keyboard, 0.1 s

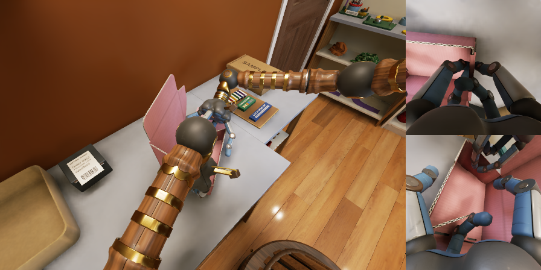R -9 564 429, -40 45 -80, -90 0 44, 195, tips 0 -106 176, 72 0 179, -13 132 165, 26 0 113. L -41 566 260, -9 99 10, 57 13 -81, 14, tips 0 13 181, 17 -3 180, 2 -20 182, 26 0 113. Base. Camera 623, -1 77 64, 100 1 0

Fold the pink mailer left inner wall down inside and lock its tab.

R> middle 5 1 0 L> x13
